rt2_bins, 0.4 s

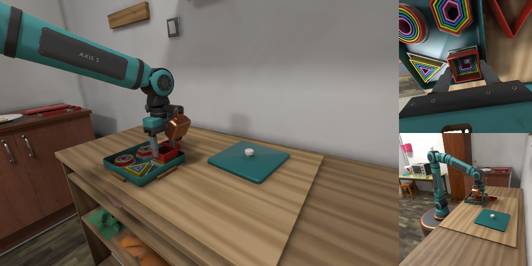R 638 -17 65, -1 0 -100, 99 11 -1, 63. Base. Camera 304 -543 340, 65 68 -34, 71 -70 -5

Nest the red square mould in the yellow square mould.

0 128 128 116 128 128 128 117 128 128 128
